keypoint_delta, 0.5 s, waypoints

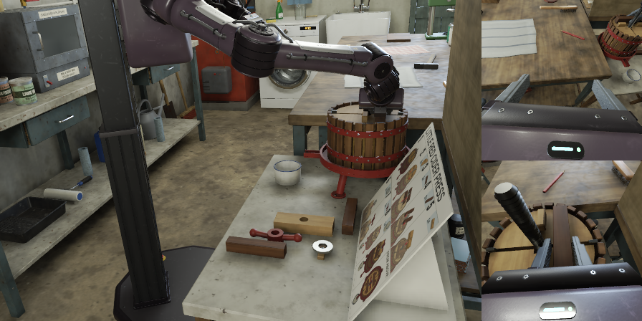R 372 391 1189, 25 57 78, 95 0 -31, 35. L 94 246 1771, 72 57 -39, -47 0 -88, 110. Base. Camera 624, -3 40 92, 100 7 0

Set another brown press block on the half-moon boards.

R475455449501502499500502499 L500500500 B500500500
